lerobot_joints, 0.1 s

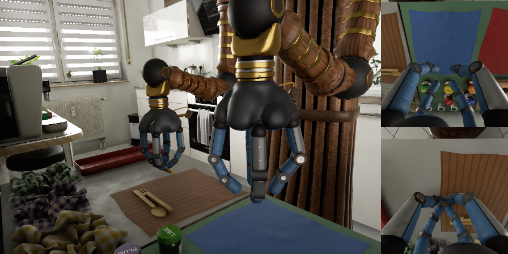R joints -46 -2 41 107 2 -105 -29, 526 -199 813, 0 0 -100, 82 57 0, 14, tips 0 -17 177, 17 -2 176, -1 16 176, -16 1 175. L joints -5 16 -1 98 0 -114 -49, 645 193 898, 0 0 -100, -57 82 0, 44, tips 0 32 179, 31 0 179, 0 -32 179, -32 0 179. Torso joints 499. Base. Camera 1019 409 1100, -70 -68 -22, -69 72 -5
{"right_j1.pos": -46.4, "right_j2.pos": -2.3, "right_j3.pos": 40.6, "right_j4.pos": 107.2, "right_j5.pos": 1.9, "right_j6.pos": -104.9, "right_j7.pos": -28.6, "right_grip.pos": 7, "right_thumb_x.pos": 0.0, "right_thumb_y.pos": -17.1, "right_thumb_z.pos": 176.8, "right_index_x.pos": 17.3, "right_index_y.pos": -1.8, "right_index_z.pos": 176.2, "right_middle_x.pos": -1.5, "right_middle_y.pos": 16.3, "right_middle_z.pos": 175.8, "right_ring_x.pos": -16.0, "right_ring_y.pos": 1.1, "right_ring_z.pos": 175.4, "left_j1.pos": -4.9, "left_j2.pos": 15.9, "left_j3.pos": -0.9, "left_j4.pos": 98.1, "left_j5.pos": 0.0, "left_j6.pos": -113.5, "left_j7.pos": -49.2, "left_grip.pos": 23, "left_thumb_x.pos": 0.0, "left_thumb_y.pos": 32.1, "left_thumb_z.pos": 178.8, "left_index_x.pos": 31.3, "left_index_y.pos": 0.0, "left_index_z.pos": 179.0, "left_middle_x.pos": 0.0, "left_middle_y.pos": -31.7, "left_middle_z.pos": 178.9, "left_ring_x.pos": -31.7, "left_ring_y.pos": 0.0, "left_ring_z.pos": 178.9, "t1.pos": 498.6, "forward.pos": 0.0, "left.pos": 0.0, "turn_left.pos": 0.0}

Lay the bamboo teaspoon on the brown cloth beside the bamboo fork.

{"right_j1.pos": -46.2, "right_j2.pos": 1.1, "right_j3.pos": 40.5, "right_j4.pos": 104.5, "right_j5.pos": -0.4, "right_j6.pos": -104.6, "right_j7.pos": -29.4, "right_grip.pos": 5, "right_thumb_x.pos": 0.0, "right_thumb_y.pos": -16.0, "right_thumb_z.pos": 175.8, "right_index_x.pos": 14.6, "right_index_y.pos": -0.3, "right_index_z.pos": 174.7, "right_middle_x.pos": 0.0, "right_middle_y.pos": 13.9, "right_middle_z.pos": 174.4, "right_ring_x.pos": -13.7, "right_ring_y.pos": 0.4, "right_ring_z.pos": 174.1, "left_j1.pos": -4.9, "left_j2.pos": 15.9, "left_j3.pos": -0.9, "left_j4.pos": 98.0, "left_j5.pos": 0.1, "left_j6.pos": -113.5, "left_j7.pos": -49.2, "left_grip.pos": 22, "left_thumb_x.pos": 0.0, "left_thumb_y.pos": 32.2, "left_thumb_z.pos": 179.2, "left_index_x.pos": 31.7, "left_index_y.pos": 0.0, "left_index_z.pos": 179.2, "left_middle_x.pos": 0.0, "left_middle_y.pos": -31.4, "left_middle_z.pos": 179.2, "left_ring_x.pos": -31.4, "left_ring_y.pos": 0.0, "left_ring_z.pos": 179.2, "t1.pos": 498.6, "forward.pos": 0.0, "left.pos": 0.0, "turn_left.pos": 0.0}
